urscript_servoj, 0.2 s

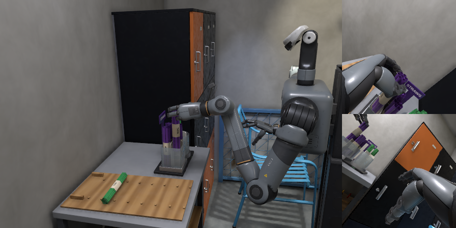R joints -20 102 -67 137 -89 -85 145, 292 -271 62, 78 1 -62, 62 0 78, 96, tips 17 -13 122, 29 106 123, 6 107 125, -18 107 121. L joints 15 12 -22 138 -17 -80 103, 556 128 295, 73 -60 -35, -64 -77 -1, 31, tips 17 -23 123, 26 -71 124, 6 -71 124, -13 -42 57. Torso joints 606. Base. Camera 136 1256 663, 35 -89 -30, -93 -36 -4
servoj([-0.3443, 1.7756, -1.1773, 2.3906, -1.5527, -1.4869, 2.5394]) # right
rq_move(0) # right
set_thumb([0.017, -0.013, 0.122]) # right
set_index([0.029, 0.106, 0.123]) # right
set_middle([0.006, 0.107, 0.125]) # right
set_ring([-0.018, 0.107, 0.121]) # right
servoj([0.2626, 0.2065, -0.3844, 2.4143, -0.2904, -1.4012, 1.7996]) # left
rq_move(172) # left
set_thumb([0.017, -0.023, 0.123]) # left
set_index([0.026, -0.071, 0.124]) # left
set_middle([0.006, -0.071, 0.124]) # left
set_ring([-0.013, -0.042, 0.057]) # left
set_torso([0.606])
set_base([0.000, 0.000, 0.0000])

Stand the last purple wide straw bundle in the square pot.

servoj([-0.3442, 1.7746, -1.1774, 2.3895, -1.5529, -1.4867, 2.5394]) # right
servoj([0.1161, 0.2349, -0.4276, 2.3918, -0.3473, -1.2406, 1.8512]) # left
rq_move(211) # left
set_thumb([0.018, -0.036, 0.121]) # left
set_index([0.026, -0.065, 0.123]) # left
set_middle([0.006, -0.064, 0.122]) # left
set_ring([-0.013, -0.041, 0.057]) # left
set_base([0.000, 0.000, -0.0004])
